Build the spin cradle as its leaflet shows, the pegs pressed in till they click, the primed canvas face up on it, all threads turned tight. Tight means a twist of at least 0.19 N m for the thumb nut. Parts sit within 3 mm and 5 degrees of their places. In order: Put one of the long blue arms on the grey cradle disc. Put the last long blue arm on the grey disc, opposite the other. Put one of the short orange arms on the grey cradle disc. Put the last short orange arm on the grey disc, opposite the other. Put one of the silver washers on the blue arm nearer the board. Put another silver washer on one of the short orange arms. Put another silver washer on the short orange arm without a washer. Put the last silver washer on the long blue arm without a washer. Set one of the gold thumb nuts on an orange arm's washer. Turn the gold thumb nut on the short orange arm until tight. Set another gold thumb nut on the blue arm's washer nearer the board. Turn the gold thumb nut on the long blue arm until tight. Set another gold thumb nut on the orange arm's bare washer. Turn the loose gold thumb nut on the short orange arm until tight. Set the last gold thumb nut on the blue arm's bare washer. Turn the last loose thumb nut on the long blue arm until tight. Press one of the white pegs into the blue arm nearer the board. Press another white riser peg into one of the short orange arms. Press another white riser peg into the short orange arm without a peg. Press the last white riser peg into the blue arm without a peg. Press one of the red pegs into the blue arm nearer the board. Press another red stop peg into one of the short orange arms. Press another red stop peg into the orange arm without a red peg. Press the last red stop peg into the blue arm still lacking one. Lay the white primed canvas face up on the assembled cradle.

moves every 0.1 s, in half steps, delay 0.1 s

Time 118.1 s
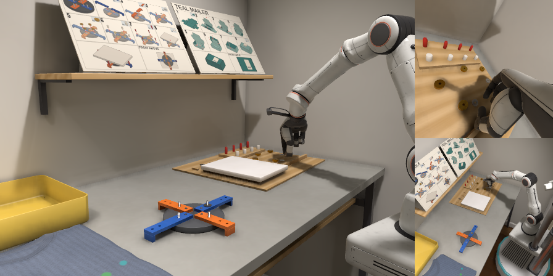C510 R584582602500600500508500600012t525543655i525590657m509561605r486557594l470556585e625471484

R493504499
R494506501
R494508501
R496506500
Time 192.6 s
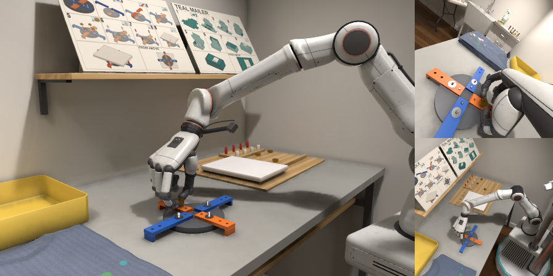C510 R481581461500600500434501425009t511545654i538586656m509564598r486559589l469558580e591479462

Rt504507499i497493498
Rt505507499i495493498
Rt505504499
Rt505503499i495496498
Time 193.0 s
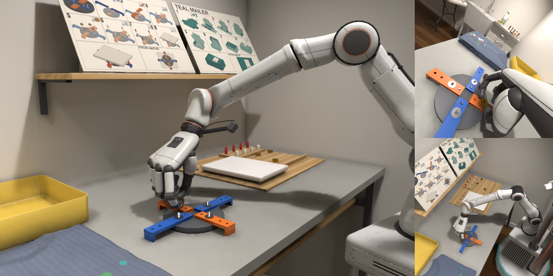C510 R481581461500600500434501425000t509552654i540581656m509564598r486559589l469558580e591479462

Rt507502498i495496497
Rt508502498i494497497
Rt509502498i494497497
Rt510503498i494497497
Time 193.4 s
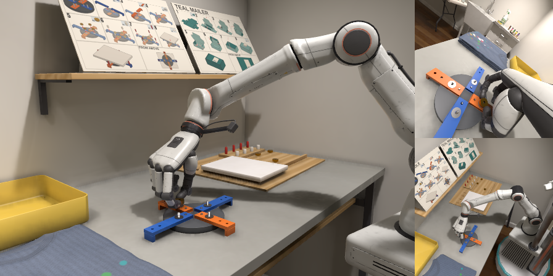C510 R481581461500600500434501425004t513549654i535583657m509564598r486559589l469558580e591479462

Rt510504498i494496497
Rt509505497i495495497
Rt507505498i496494498
Rt504498500i498500500
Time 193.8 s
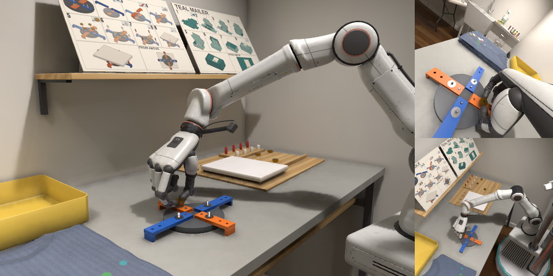C510 R481581462500600500434501425008t522546655i527586656m509564598r486559589l469558580e591479462

Rt502496500i500504500
Rt500496499i501504499
Rt495498499i505502499
Rt489501500i510498500
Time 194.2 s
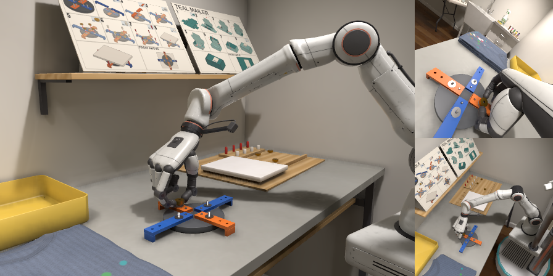C510 R481581461500600500434501425014t523542654i526590656m509564598r486559589l469558580e591479462

Rt486505500i514494500
Rt488507500i510494500
Rt495507500i504494500
Rt502507499i498493499
